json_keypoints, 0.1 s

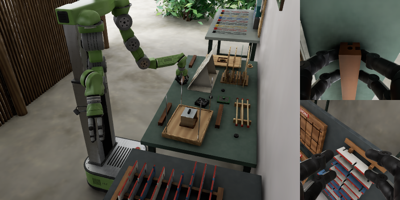R 328 -665 352, 27 -51 -82, -38 73 -57, 46, tips 18 -31 146, 18 31 147, -18 31 147, -18 -31 147. L 425 521 21, -2 31 -95, -100 -5 0, 22, tips 19 18 146, 18 -20 146, -18 -20 146, -18 19 146. Base. Camera 851 -1400 1085, -30 79 -54, 94 33 -4
{"right": {"points": [295.7, -604.6, 450.1, 340.5, -689.2, 370.5, 315.2, -641.3, 332.8], "thumb": [18.4, -31.2, 146.5], "index": [18.4, 30.8, 146.6], "middle": [-18.4, 30.8, 146.6], "ring": [-18.4, -30.7, 146.8]}, "left": {"points": [427.2, 484.3, 135.1, 403.6, 520.2, 21.1, 445.7, 522.5, 20.9], "thumb": [18.6, 18.4, 146.4], "index": [18.4, -19.8, 146.2], "middle": [-18.4, -19.6, 146.4], "ring": [-18.4, 18.6, 146.2]}, "base": [0.0, 0.0, 0.000]}

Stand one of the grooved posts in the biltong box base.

{"right": {"points": [295.6, -604.6, 450.2, 340.5, -689.2, 370.7, 315.1, -641.2, 332.9], "index": [18.4, 30.6, 146.9], "middle": [-18.4, 30.6, 146.9], "ring": [-18.4, -31.0, 146.9]}, "left": {"points": [426.9, 484.9, 145.4, 411.2, 521.5, 31.5, 437.5, 522.9, 31.3], "thumb": [18.6, -14.4, 127.5], "index": [18.4, 23.5, 118.5], "middle": [-18.4, 24.7, 117.6], "ring": [-18.4, -25.3, 117.6]}, "base": [0.0, 0.1, 0.000]}
